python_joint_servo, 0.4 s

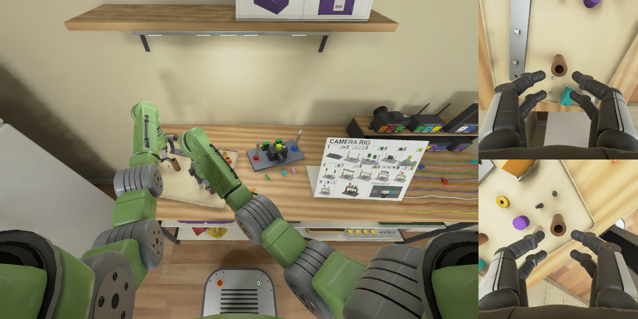R joints -40 22 45 40 130 135 -55, 489 148 967, 0 0 -100, -71 -70 0, 40, tips 19 -28 147, 18 28 147, -18 28 147, -18 -28 147. L joints 16 36 37 26 42 -122 26, 638 359 966, 0 0 -100, -100 0 0, 40, tips 19 28 147, 18 -28 146, -18 -27 146, -18 28 146. Torso joints 774. Base. Head 0 52. Camera 110 3 1613, 61 0 -79, 0 -100 0
right.servo_j([-0.703, 0.377, 0.777, 0.701, 2.260, 2.360, -0.957])
right.gripper.move(0.040)
right.move_thumb(0.019, -0.028, 0.147)
right.move_index(0.018, 0.028, 0.147)
right.move_middle(-0.018, 0.028, 0.147)
right.move_ring(-0.018, -0.028, 0.147)
left.servo_j([0.280, 0.622, 0.652, 0.450, 0.735, -2.131, 0.451])
left.gripper.move(0.040)
left.move_thumb(0.019, 0.028, 0.147)
left.move_index(0.018, -0.028, 0.146)
left.move_middle(-0.018, -0.027, 0.146)
left.move_ring(-0.018, 0.028, 0.146)
torso.move(0.774)
base.move(0.000, 0.000, 0.000)
head.move(0.001, 0.909)

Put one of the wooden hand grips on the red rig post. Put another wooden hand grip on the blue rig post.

right.servo_j([-0.699, 0.378, 0.719, 0.725, 2.313, 2.293, -0.922])
left.servo_j([0.280, 0.627, 0.600, 0.458, 0.701, -2.072, 0.417])
left.move_thumb(0.019, 0.029, 0.147)
left.move_index(0.018, -0.029, 0.146)
